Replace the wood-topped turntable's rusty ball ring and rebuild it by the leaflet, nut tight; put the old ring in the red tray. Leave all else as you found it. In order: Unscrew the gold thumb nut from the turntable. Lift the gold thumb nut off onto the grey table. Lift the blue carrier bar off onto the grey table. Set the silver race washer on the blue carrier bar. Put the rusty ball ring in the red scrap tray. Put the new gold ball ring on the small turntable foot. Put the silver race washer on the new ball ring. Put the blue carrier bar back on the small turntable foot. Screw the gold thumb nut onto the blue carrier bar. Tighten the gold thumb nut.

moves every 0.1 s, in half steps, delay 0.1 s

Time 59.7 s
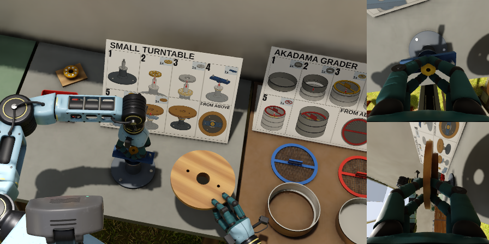C557 R560897436444489582493599508005t519489630i519510630m481510630r481489631e550909326 L497898477500600500597500474000t520507630i519494630m481492631r481510630e421844469

L500496498500348500500
L500496498500348500500
L500496498500348500500
L500496498500348500500
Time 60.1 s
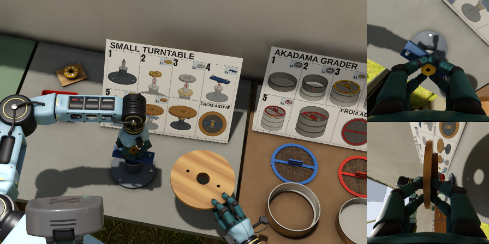C557 R560897436444489582494599508005t519489630i519510630m481510630r481489631e550909326 L497898477500600500584500554000t520507630i519494630m481492631r481510630e421844469

L500496498500348500500
L500496500500346500500e502488498
L500496500502346500500
L500496500502346500500
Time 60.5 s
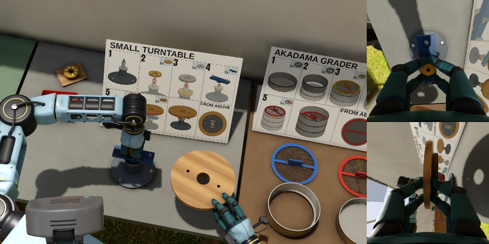C557 R560897436444489582493599508005t519489630i519510630m481510630r481489631e550909326 L497898477500600499517501599000t520507630i519494630m481492631r481510630e421843469

L500496500500348500500
L500496500500348498500
L498496500500348498500t499498498i500506496m500507496r500495497
L498496500500362498500t499505500i500496499m500498499r500502499
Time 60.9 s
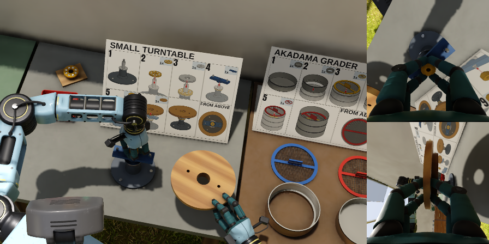C557 R560897436444489582493599508005t519489630i519510630m481510630r481489631e550909326 L497898477500600500438500579000t520507630i519494630m481492631r481510630e421842469

Rt500531481r500546450 L498496500500440500500t499509501i500490501m500492500r500506501
L498496500500528500500t499509501i500489501m500491500r500507501
L498498500500600500500t499507502i500490502m500492501r500507502
L498500498500634500500t500503501i500495501m500497501r500503501
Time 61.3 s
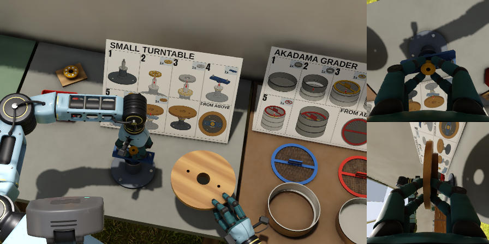C557 R560897436444489582493599508005t519489631i519510630m481510630r481489631e550909326 L497897477500600500410500544013t519515631i519486630m481486630r481514631e421842469

L498500498500646500500t500501500i500499500r500501500
L496500498500650500500t500499500
L496498498502652500500i500501500e504498500
L498498498502652500500t500499500
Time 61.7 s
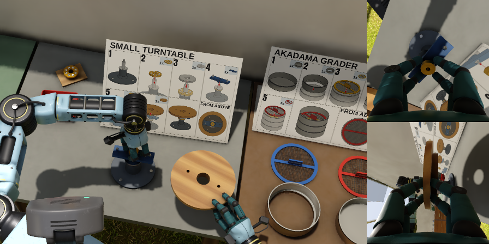C557 R560897436444489582493599508005t519489631i519510630m481510630r481489631e550909326 L497897477500600500465500594019t518518631i519482631m481483631r481517631e421843469

L498498498502652500500
L498498498500652500500
L498498500500654500500
L498500500500654500500
